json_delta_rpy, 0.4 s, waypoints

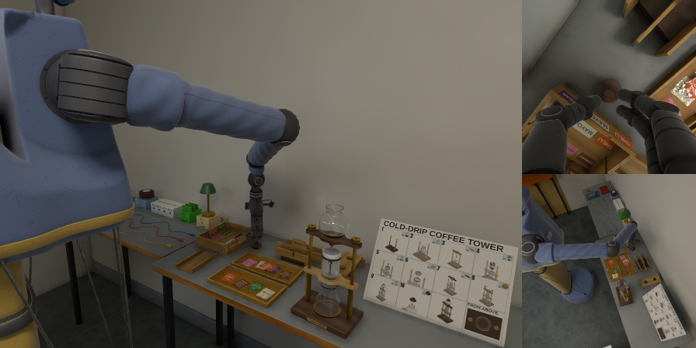R 839 89 73, 0 0 -100, -60 -80 -1, 25, tips 0 -24 176, 15 23 178, -15 23 178. Base. Camera -183 -968 735, 68 69 -25, 71 -70 2

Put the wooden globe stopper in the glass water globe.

{"arm": {"position": {"x": 2.5, "y": 2.1, "z": -1.7}, "rotation": {"roll": 0.1, "pitch": 0.1, "yaw": 0.0}, "grip": 0.17, "thumb": {"thumb_x": 0.0, "thumb_y": -0.3, "thumb_z": 0.1}, "index": {"index_x": 0.0, "index_y": 0.5, "index_z": -0.7}, "middle": {"middle_x": 0.0, "middle_y": -0.1, "middle_z": 0.1}}}
